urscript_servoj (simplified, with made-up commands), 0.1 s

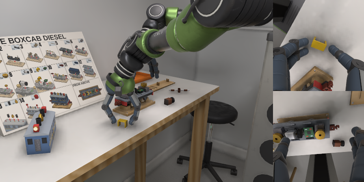R joints -23 -11 102 37 -76 110, 369 -30 107, 0 0 -100, -2 -100 0, 126, tips 0 -71 147, 12 74 147, -12 74 147. L joints -27 -24 99 -36 -60 -107, 304 164 23, -7 -2 -100, 84 54 -7, 41, tips 0 30 146, 12 -28 147, -12 -28 147. Torso joints 843. Base. Camera -166 697 351, 58 -75 -31, -79 -62 2
right: servoj([-0.3981, -0.1901, 1.7850, 0.6493, -1.3188, 1.9147])
right: rq_move(0)
right: set_thumb([0.000, -0.071, 0.147])
right: set_index([0.012, 0.074, 0.147])
right: set_middle([-0.012, 0.074, 0.147])
left: servoj([-0.4652, -0.4235, 1.7259, -0.6295, -1.0555, -1.8669])
left: rq_move(172)
left: set_thumb([0.000, 0.030, 0.146])
left: set_index([0.012, -0.028, 0.147])
left: set_middle([-0.012, -0.028, 0.147])
set_torso([0.843])
set_base([0.000, 0.000, 0.0000])

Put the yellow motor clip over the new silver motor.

right: servoj([-0.3984, -0.1901, 1.7841, 0.6482, -1.3186, 1.9147])
right: set_thumb([0.000, -0.075, 0.145])
left: servoj([-0.4655, -0.4231, 1.7246, -0.6299, -1.0549, -1.8660])
left: rq_move(176)
left: set_thumb([0.000, 0.025, 0.146])
left: set_index([0.012, -0.024, 0.147])
left: set_middle([-0.012, -0.029, 0.146])
set_base([0.000, 0.000, 0.0001])
